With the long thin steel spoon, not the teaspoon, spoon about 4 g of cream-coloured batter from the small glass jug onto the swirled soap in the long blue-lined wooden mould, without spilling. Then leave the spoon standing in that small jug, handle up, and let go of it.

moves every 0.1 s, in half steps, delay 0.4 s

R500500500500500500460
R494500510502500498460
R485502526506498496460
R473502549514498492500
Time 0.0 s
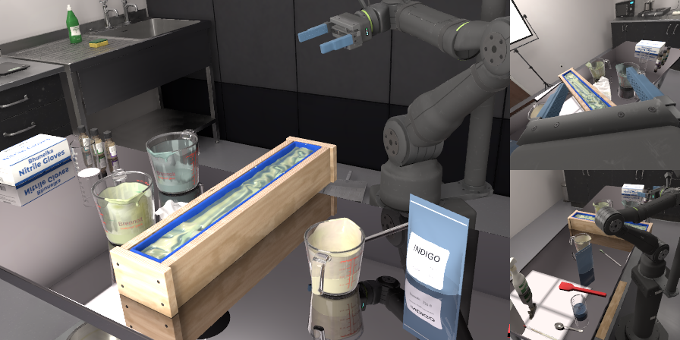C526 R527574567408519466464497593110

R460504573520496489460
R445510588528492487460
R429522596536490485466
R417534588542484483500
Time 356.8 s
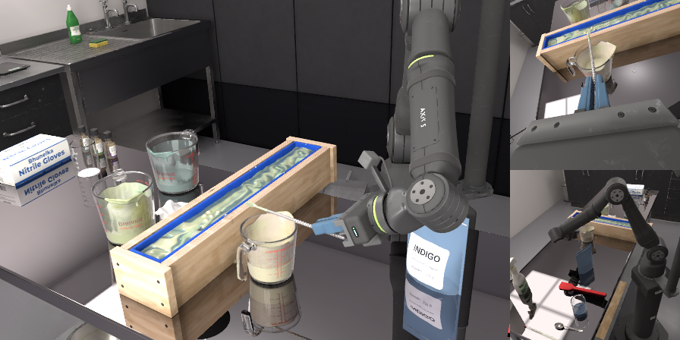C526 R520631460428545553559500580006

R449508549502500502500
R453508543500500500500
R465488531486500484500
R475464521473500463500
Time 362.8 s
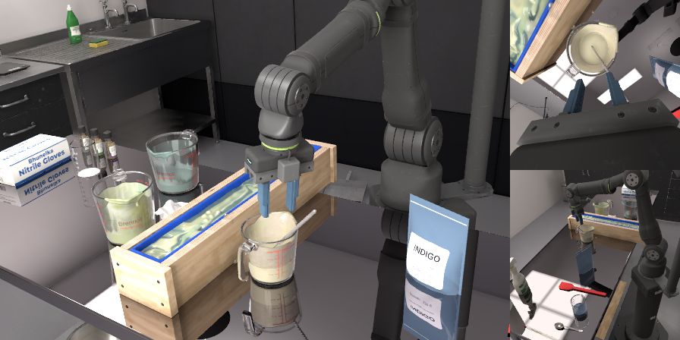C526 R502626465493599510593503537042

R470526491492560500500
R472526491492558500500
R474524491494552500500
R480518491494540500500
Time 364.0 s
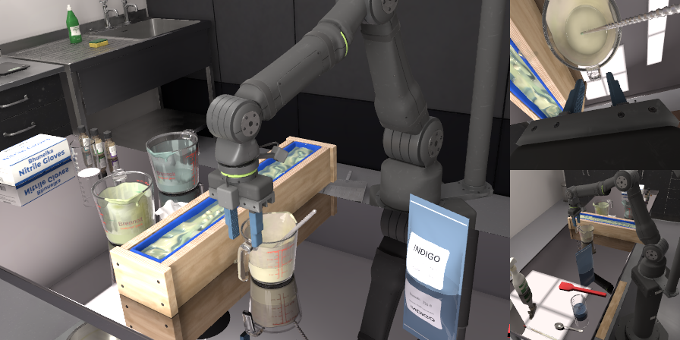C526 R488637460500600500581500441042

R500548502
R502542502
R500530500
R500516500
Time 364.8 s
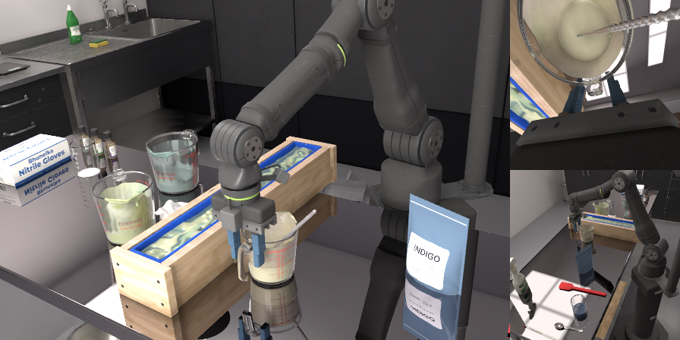C526 R488649461500600500581500441042

R500500500500500500460
R500500500500500500460
R500500500500500500469
hold
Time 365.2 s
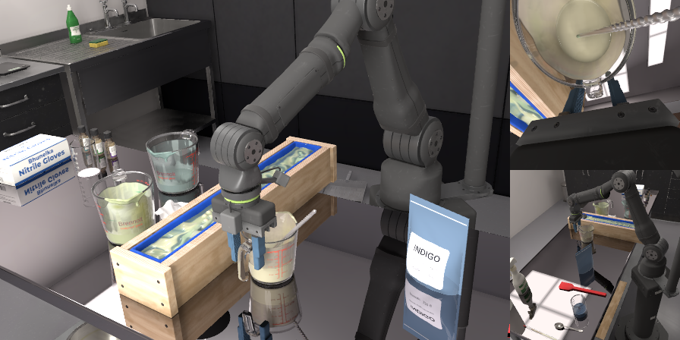C526 R488649461500600500581500441042

hold
hold
hold
hold
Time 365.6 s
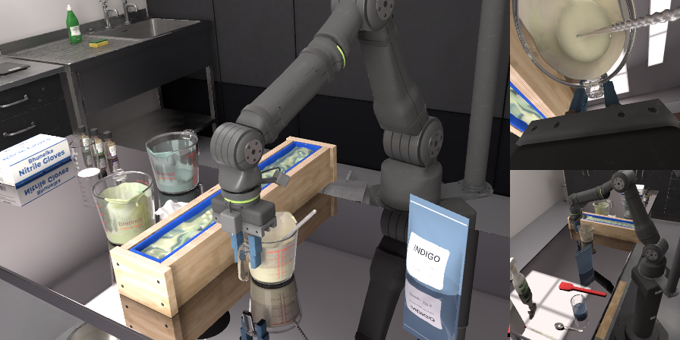C526 R488650461500600500581500441027

hold
R504500498
R508498496
R516498492
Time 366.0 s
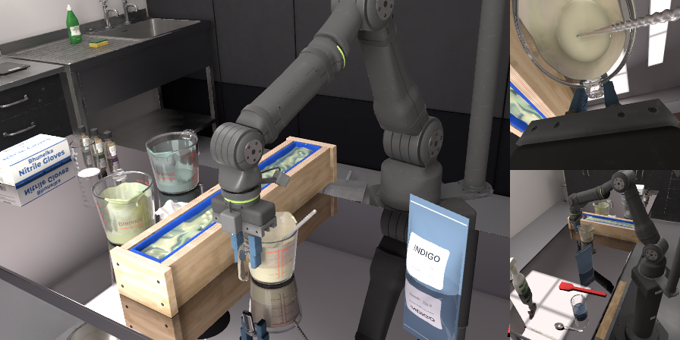C526 R488650461500600500581500441027

R522498491
R532500489
R538500487
R544498483
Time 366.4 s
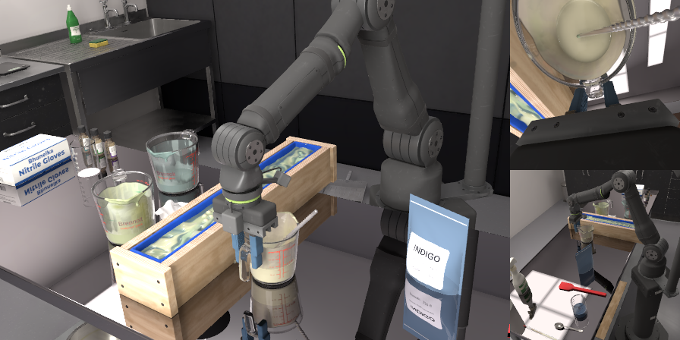C526 R489650460500600500581500442027

R547498481
R551500481
R548500483
R546498483
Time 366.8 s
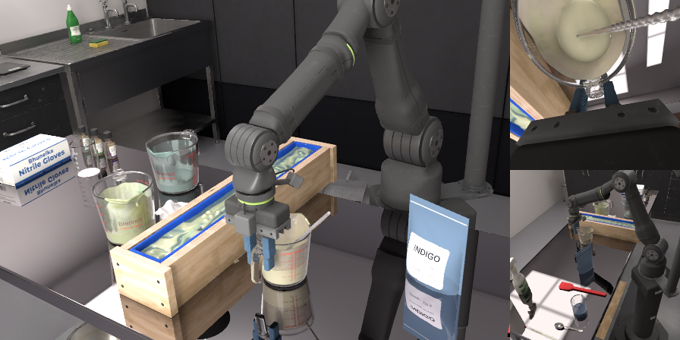C526 R496650458500600500581500441027

R544500483
R540500485
R536498487
R528500491
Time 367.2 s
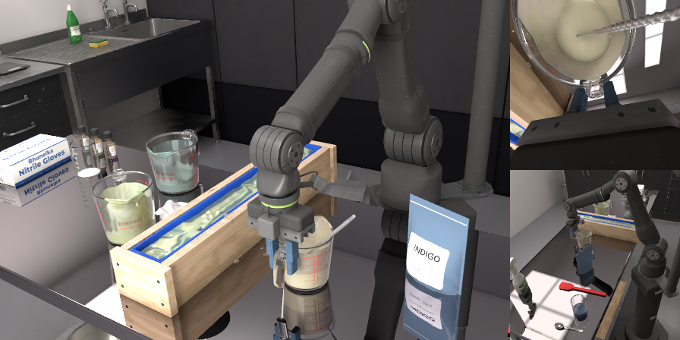C526 R506650454500600500581500441027

R520500493
R514498494
R510498496
hold
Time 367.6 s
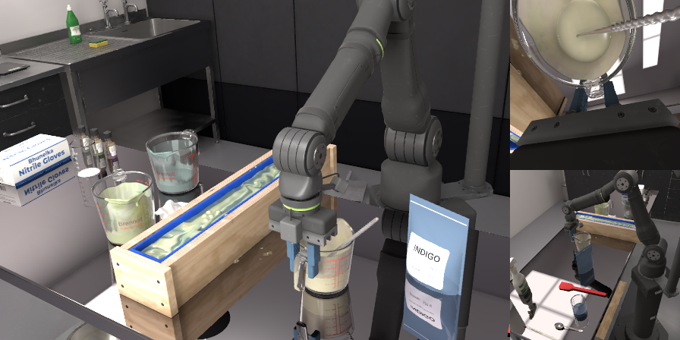C526 R515649451500600500581500441027

hold
hold
hold
hold
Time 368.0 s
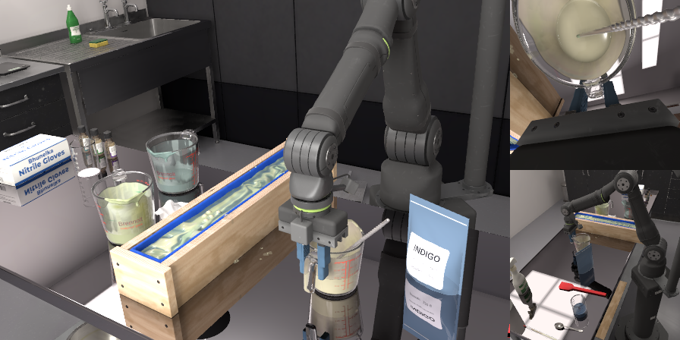C526 R518649450500600500581500442027

hold
hold
hold
R500498500500500500520
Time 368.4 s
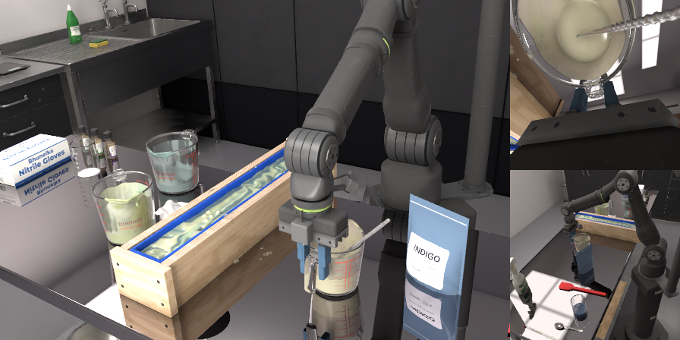C526 R518649450500600500581500441027

hold
hold
hold
hold
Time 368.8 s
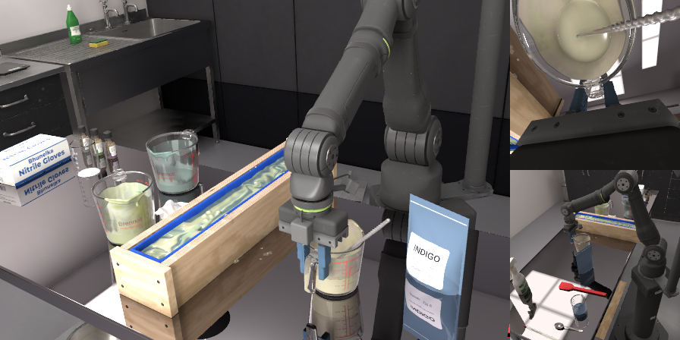C526 R518650450500600500581500441027

hold
R500500500
hold
hold
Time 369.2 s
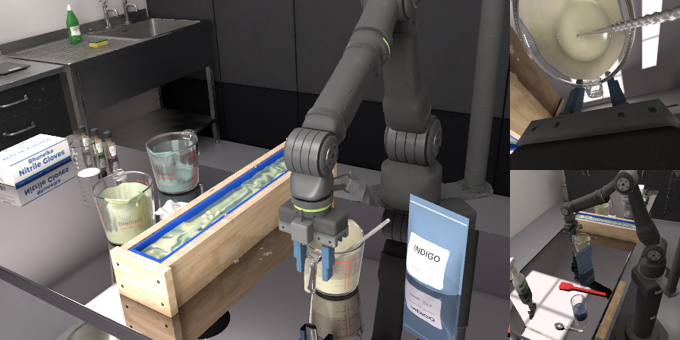C526 R518649450500600500581500441046

hold
hold
R500502500
hold
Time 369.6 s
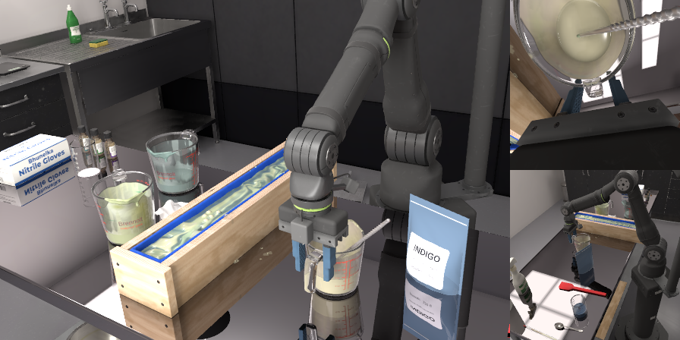C526 R518649450500600500581500441047

hold
hold
R500486500
R500470500
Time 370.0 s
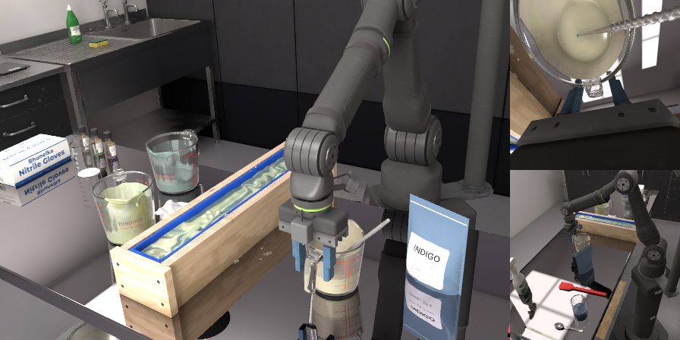C526 R518649450500600500581500441047

R500448500
R498434498
R494424492
R490420486
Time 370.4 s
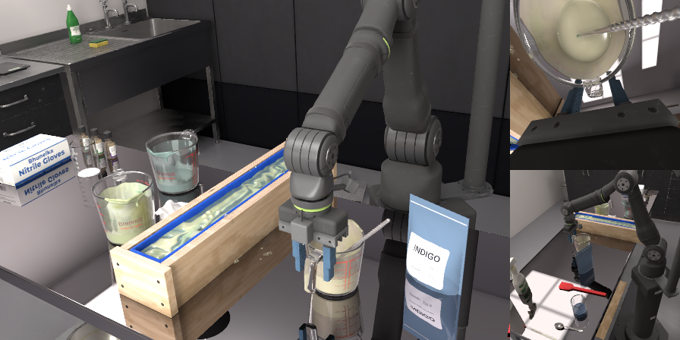C526 R518648450500600500581500441047

R487422482
R487430482
R488448486
R492468490
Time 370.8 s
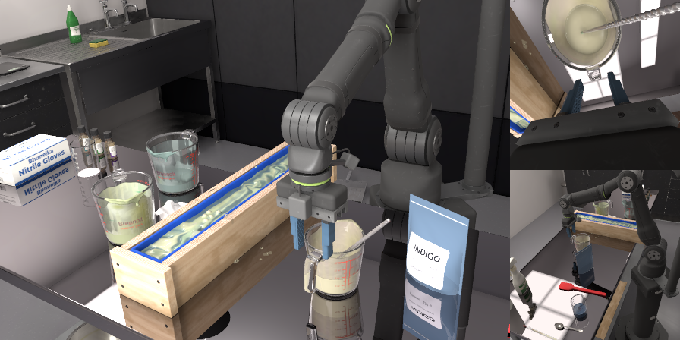C526 R518635449500600500581500441047

R496484494
hold
hold
hold
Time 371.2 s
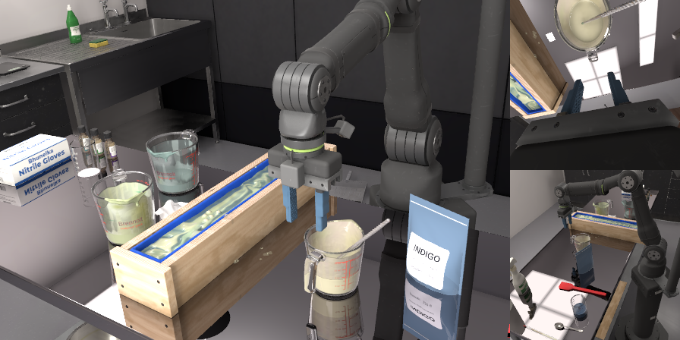C526 R515620445500600500581500441047

hold
hold
hold
hold
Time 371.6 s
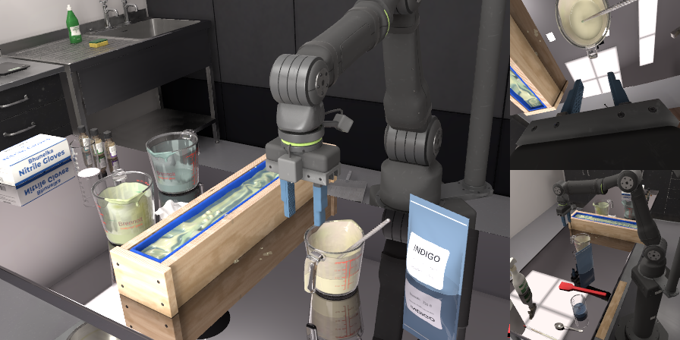C526 R515618445500600500581500441047

hold
hold
hold
hold
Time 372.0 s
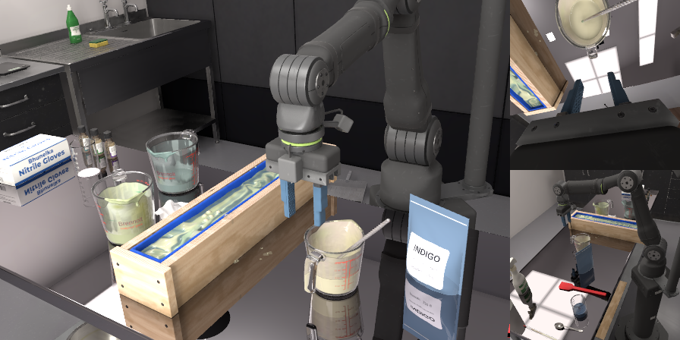C526 R515618445500600500581500441047

hold
hold
hold
hold
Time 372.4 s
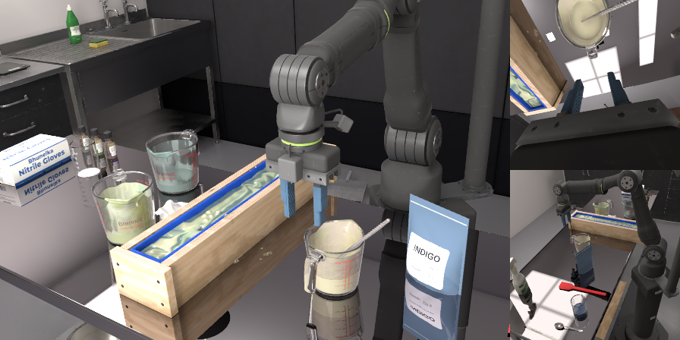C526 R515618445500600500581500441047

hold
hold
hold
hold
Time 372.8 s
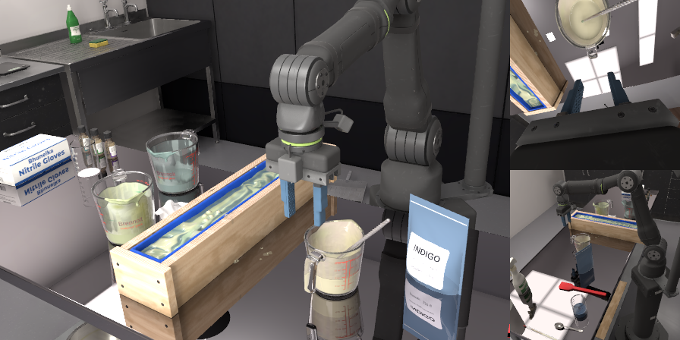C526 R515618445500600500581500441047

done
